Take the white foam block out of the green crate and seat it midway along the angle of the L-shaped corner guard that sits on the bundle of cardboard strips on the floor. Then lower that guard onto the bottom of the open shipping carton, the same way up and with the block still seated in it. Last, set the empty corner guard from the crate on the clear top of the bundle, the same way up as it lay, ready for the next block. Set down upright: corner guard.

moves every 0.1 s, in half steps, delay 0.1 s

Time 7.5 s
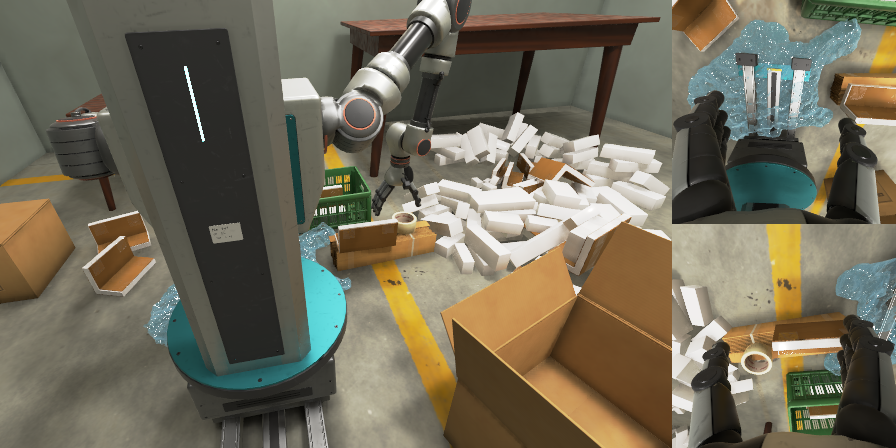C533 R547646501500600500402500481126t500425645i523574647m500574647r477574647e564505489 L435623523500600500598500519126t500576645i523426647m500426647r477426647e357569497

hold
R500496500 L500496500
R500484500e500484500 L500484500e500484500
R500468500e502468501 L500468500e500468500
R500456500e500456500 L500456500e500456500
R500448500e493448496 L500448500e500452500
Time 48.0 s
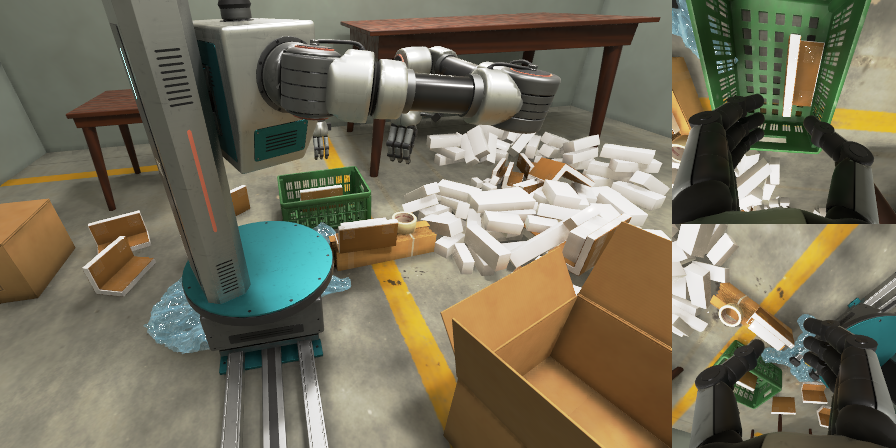C533 R547594485500600500448500415046t500467645i523531647m500531647r477531647e583541411 L479644619500600499480500598045t500532644i523469646m500469646r477469647e402559601

R488526514500488500500
R479544523500480500500
R473558529500474500500
R471568534500470500500
R469572538502468501500
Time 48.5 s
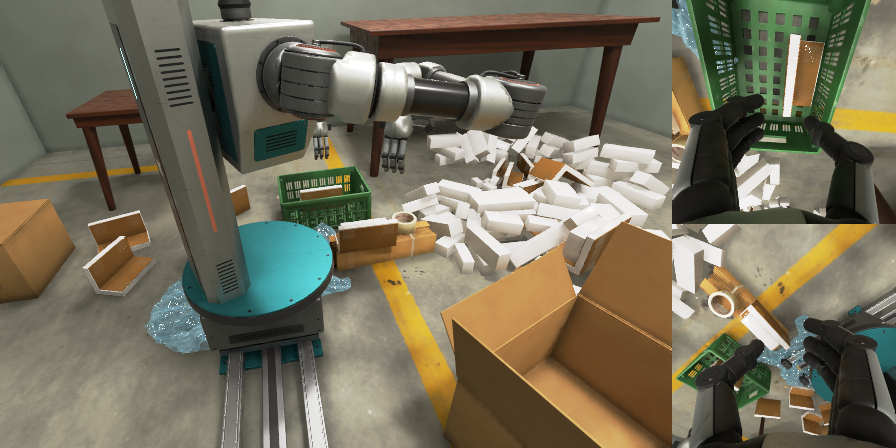C533 R542605491500600499463499407046t500467645i523531647m500531647r477531647e582546417 L479644619499600499480500598045t500532644i523469646m500469646r477469647e402559601

R468574539502466501500
R469572538501466498500
R467572537501466498500
R467574537502466501500
R470574536502466501500
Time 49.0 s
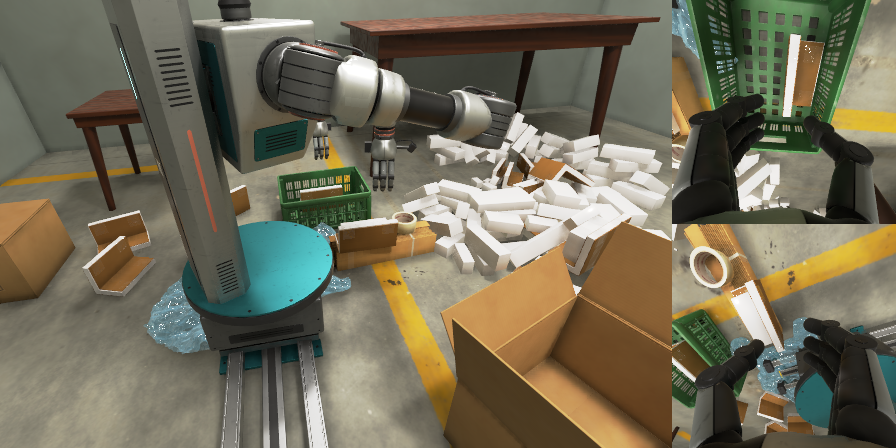C533 R533625501500600499495499400046t500467645i523531647m500531647r477531647e576556430 L479644619499600499480500598045t500532644i523469646m500469646r477469647e402559601

R471576534502468501500
R474578532503474499500
R476578528503482499500
R479578523
R483572518
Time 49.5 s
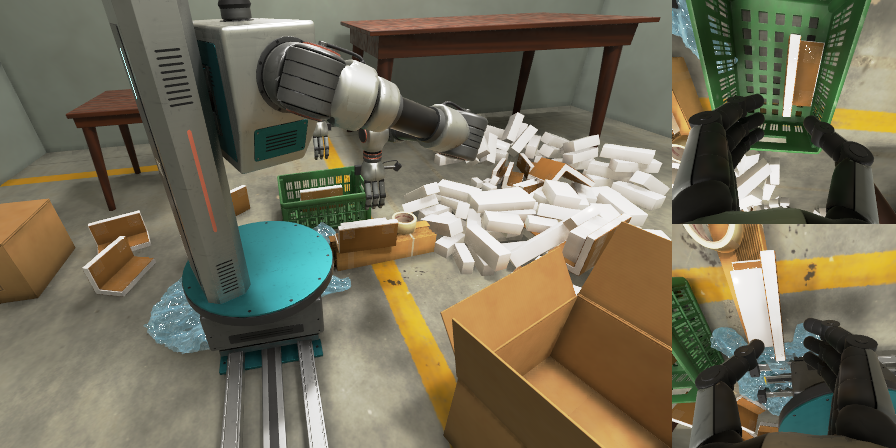C533 R526647510500600500519500402046t500467645i523531647m500531647r477531647e568567440 L479644619499600499480500598045t500532644i523469646m500469646r477469647e402559601

R489556512
R494538508
R496520503
hold
R502500501500500500500
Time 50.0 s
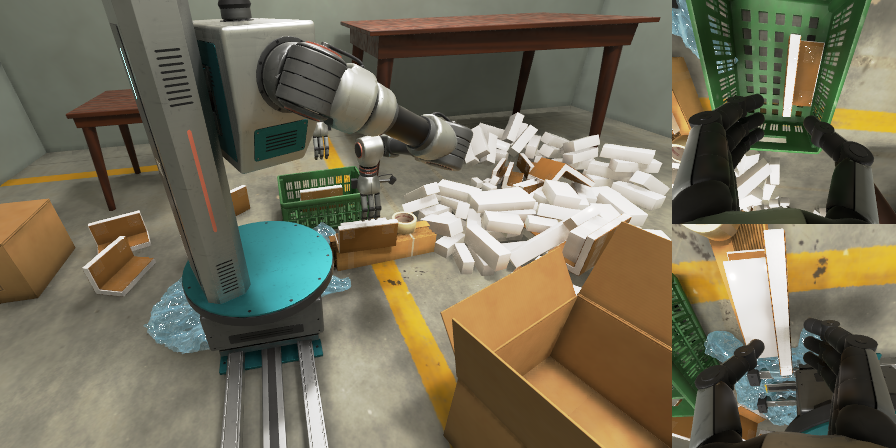C533 R524658512500600500518500402046t500467645i523531647m500531647r477531647e563574444 L479644619500600499480500598045t500532644i523469646m500469646r477469647e402559601

hold
hold
R503512499
R504526500
R504538500
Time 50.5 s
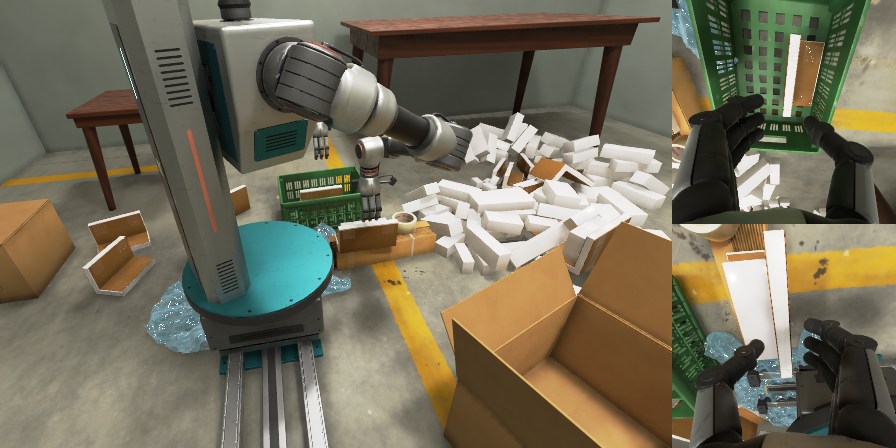C533 R524660513500600500518500402046t500467645i523531647m500531647r477531647e563574444 L479644619500600499480500598045t500532644i523469646m500469646r477469647e402559601

R504542500501500498500
R504542502
R500538500
R498532499
R500526500
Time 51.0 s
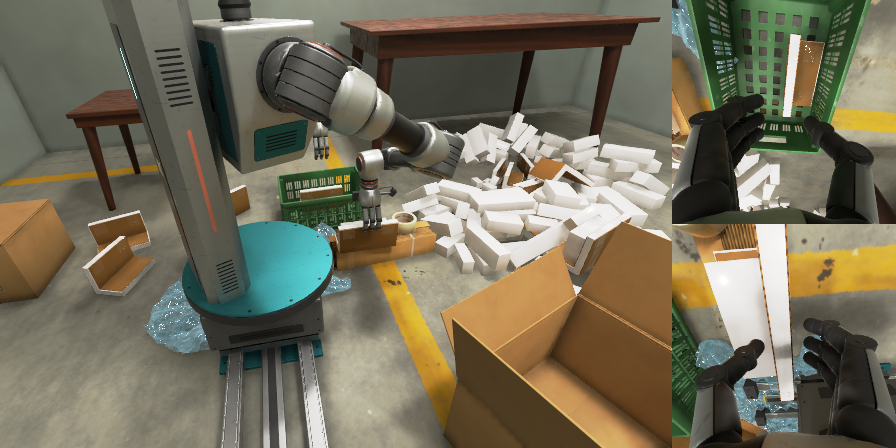C533 R525671513500600500518500402046t500467645i523531647m500531647r477531647e559579444 L479644619500600499480500598045t500532644i523469646m500469646r477469647e402559601

R500516500
hold
hold
Rt500503500i500497500m500497500r500496500
Rt500505500i500495500m500495500r500494500
Rt500505500i500495500m500495500
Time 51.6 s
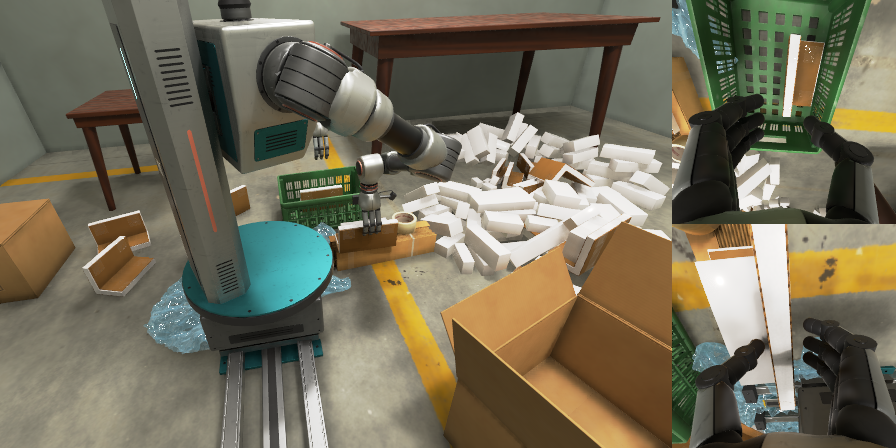C533 R525674513500600500518500402043t500468645i523530647m500530647r477529647e558581444 L479644619500600499480500598045t500532644i523469646m500469646r477469647e402559601

Rt500505500i500495500m500495500r500494500
Rt500505500i500495500m500495500r500494500
Rt500505500i500495500m500495500r500494500
Rt500505500i500495500m500495500r500494500
Rt500505500i500495500m500495500r500494500
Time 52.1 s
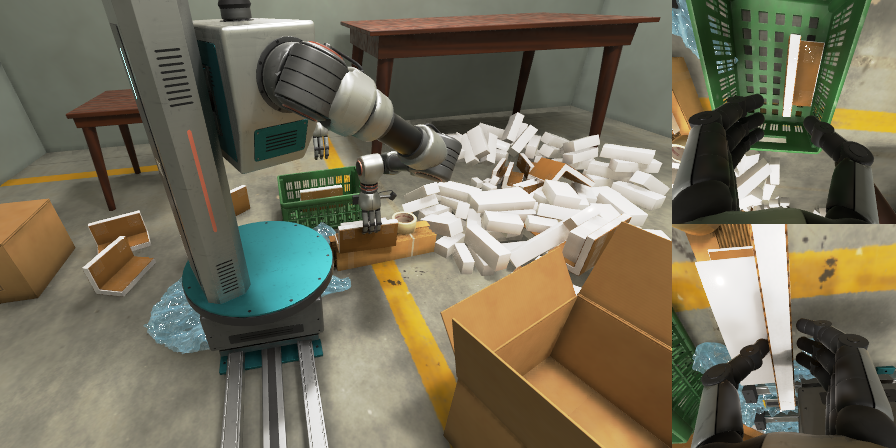C533 R525673513501600500518500402028t500476645i523521647m500521647r477519647e558581444 L479644619500600499480500598045t500532644i523469646m500469646r477469647e402559601

Rt500505500i500495500m500495500r500494500
Rt500501500i500495500m500495500r500499500
Ri500494500m500494500
Rt500505498i500498499m500498499r500496498
Rt500515495i500495498m500495498r500491497
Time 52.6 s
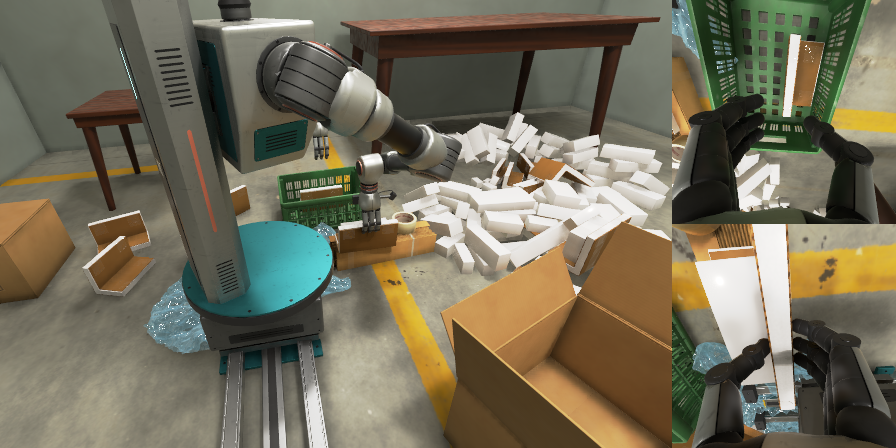C533 R525673513501600500518500402022t500477646i523516647m500516647r477517647e558581444 L479644619500600499480500598045t500532644i523469646m500469646r477469647e402559601

Rt500524491i500491496m500491496r500487496
R500496500t500525489i500489495m500489495r500487495
R500482500i500488495m500488495r500486495
R500466500
R500448500m500488496
R501430498
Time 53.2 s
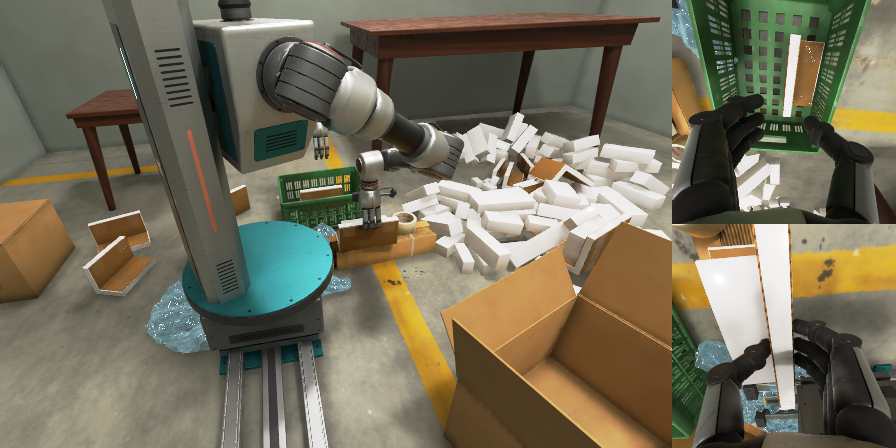C533 R525670513501600500518500402019t500479645i523516646m500516646r477516647e559579444 L479644619500600499480500598045t500532644i523469646m500469646r477469647e402559601

R507416490
R516408474499504502500
R525414452497512501500
R537428434498518499500
R541438422499520502500e545456420
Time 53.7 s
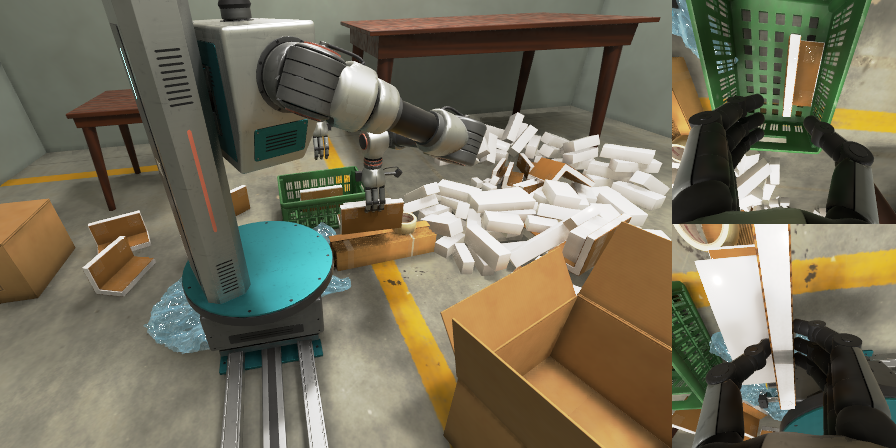C533 R528647507501600501514500401019t500479645i523517646m500516646r477516647e569568437 L479644619500600499480501598045t500532644i523469646m500469646r477469647e402559601

R544440417499520502500
R546442418497520501500
R546444418497520501500
R546444418497520501500
R544442417498520499500
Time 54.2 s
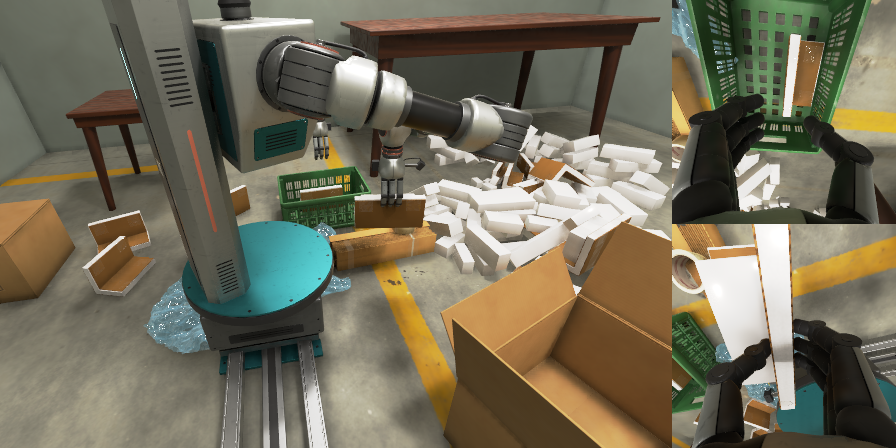C533 R540631485501600501496501400019t500480645i523517646m500516646r477516647e579557413 L479644619500600499480501598045t500532644i523469646m500469646r477469647e402559601

R546442418500520500500
R546444418499520502500
R546442418497520501500
R544444417497520501500
R547448416498520499500
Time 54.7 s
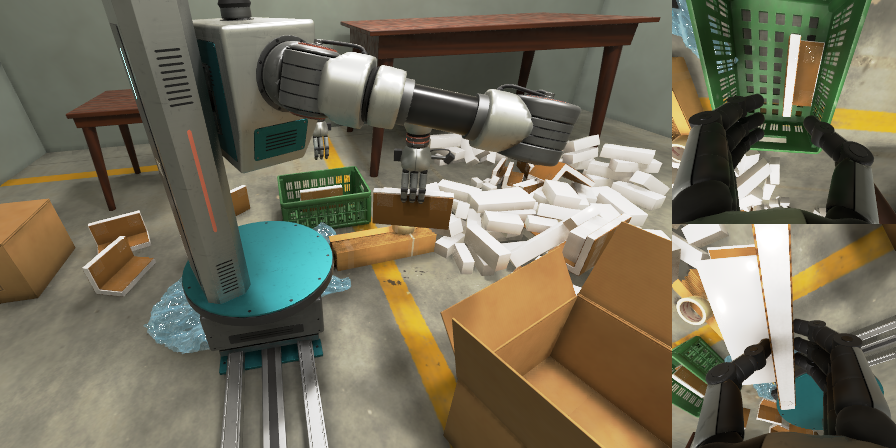C533 R552615463501600500477501403019t500480645i523517646m500516646r477516647e580546385 L479644619500600499480501598045t500532644i523469646m500469646r477469647e402559601

R549452413498520499500e467458396
R549456413499520502500e458460396
R548464410499520502500
R550472406498520499500
R551478407498520499500
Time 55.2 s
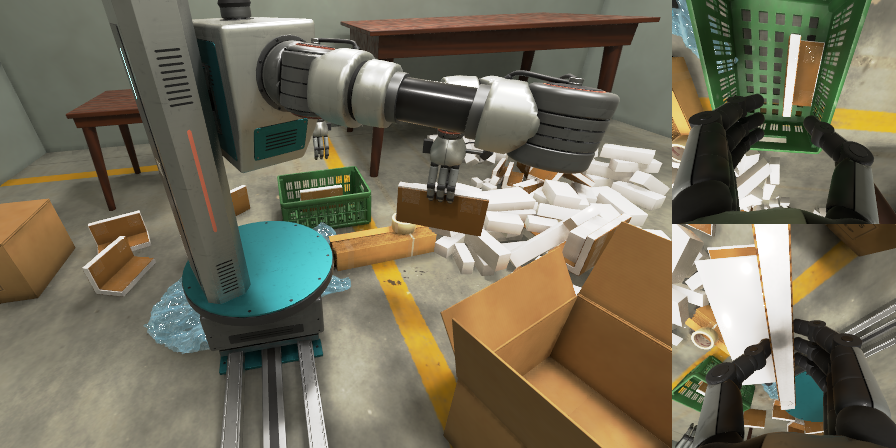C533 R565602439500600500459500409019t500480645i523517646m500516646r477516647e569536356 L479644619500600499480501598045t500532644i523469646m500469646r477469647e402559601

R551484407500518500500
R552490406500518500500
R552494403498520499500
R552498403498520499500
R552500406498518499500
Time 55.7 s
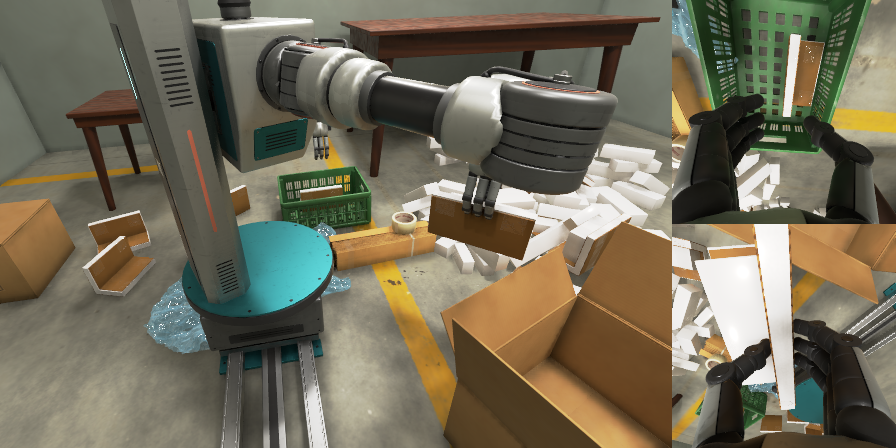C533 R580598413500600500443500418019t500480645i523517646m500516646r477516647e552531335 L479644619500600499480500598045t500532644i523469646m500469646r477469647e402559601

R552500406500518500500
R552500403500518500500
R552498403498520499500e462496473
R552498406498520499500e470500480
R552500406499518497500e476500485
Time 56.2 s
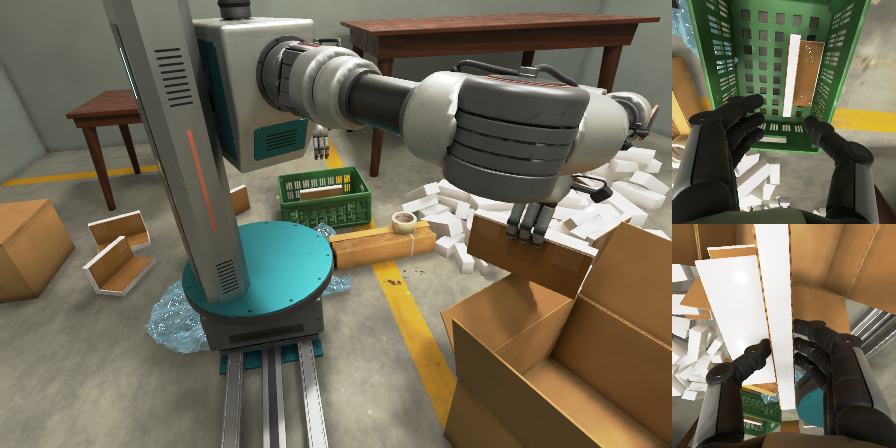C533 R594598386500600500429500429019t500480645i523517646m500516646r477516647e539528325 L479644619500600499480500598045t500532644i523469646m500469646r477469647e402559601

R551500405499518497500
R551502405498520499500
R551514407498520499500
R548530414498520499500
R538558432498514499500
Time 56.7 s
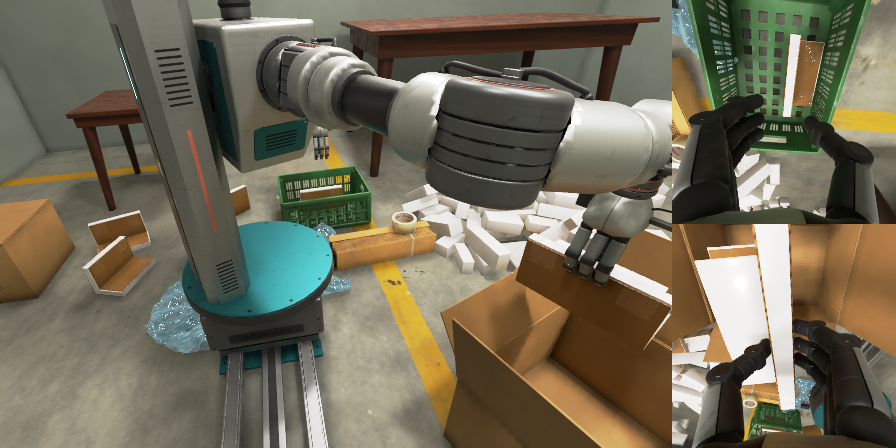C533 R608599360500600500418500443019t500480645i523517646m500516646r477516647e535527323 L479644619500600499480500598045t500532644i523469646m500469646r477469647e403559601

R527584453499508497500
R513602475
R504608493498500499500
R499610502
R498612504
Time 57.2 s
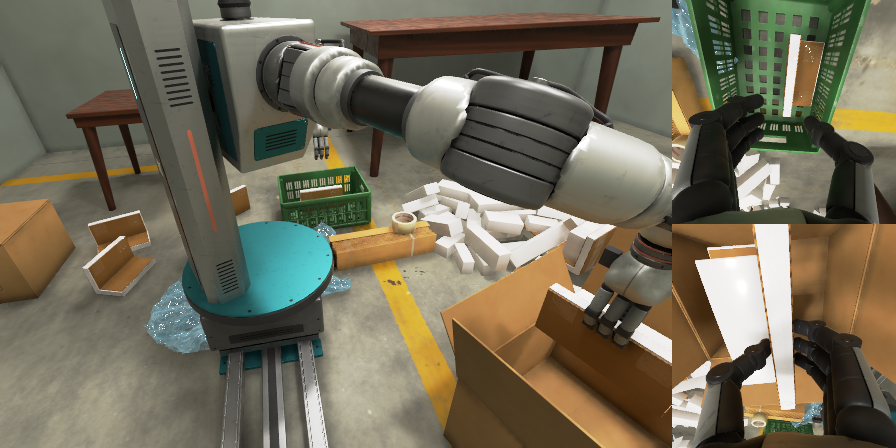C533 R614625348499600499414499449019t500480645i523517646m500516646r477516647e544531329 L479644619499600499480500598045t500532644i523469646m500469646r477469647e403559601

R498612504
R498610504
R498604504
R498594504e537542538
R498574504
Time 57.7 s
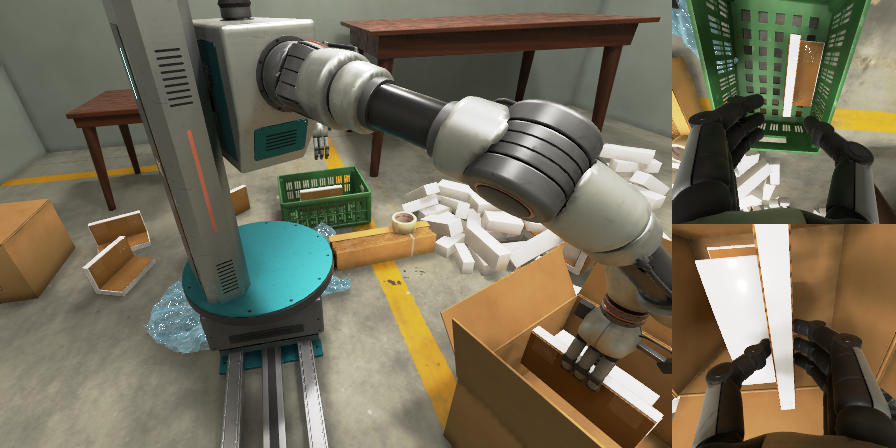C533 R614651348500600499414499450019t500480645i523517646m500516646r477516647e552540336 L479644619499600499480500598045t500532644i523469646m500469646r477469647e403559601

R500548504
R497524501
hold
R499500502
Rt500523490i500488496r500485494
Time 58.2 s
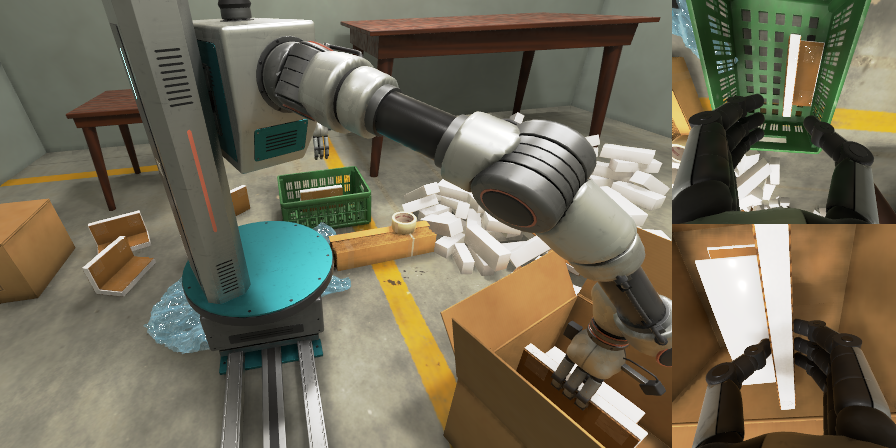C533 R614663348500600499414500449019t500480645i523517646m500516646r477516647e556545341 L479644619500600499480500598045t500532644i523469646m500469646r477469647e402559601

hold
hold
R500518500
R500542500
R500568500501500498500
